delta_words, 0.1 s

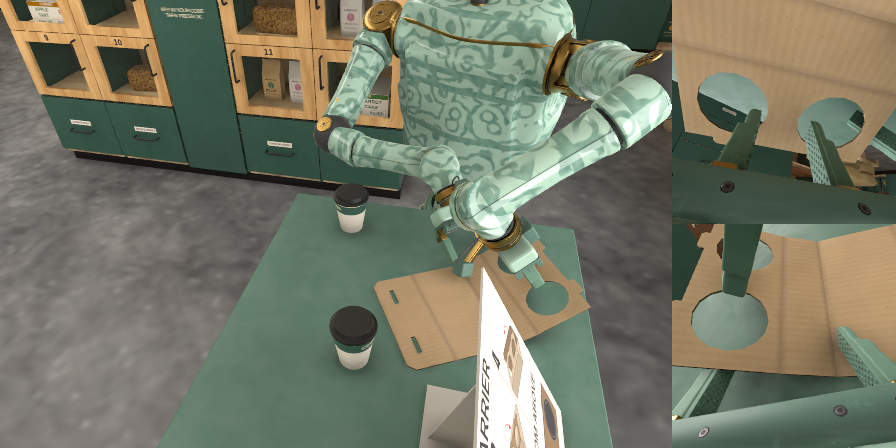R 264 645 671, 35 57 -74, -92 5 -39, 100. L 318 604 600, 56 82 14, -24 0 97, 45. Base. Camera 666, -2 63 78, 100 3 0

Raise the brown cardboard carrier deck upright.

R right 2 down 2 near 6 tipaway 1 cw 7 tipright 1 open 1 L up 3 tipaway 0 open 7 B500500500
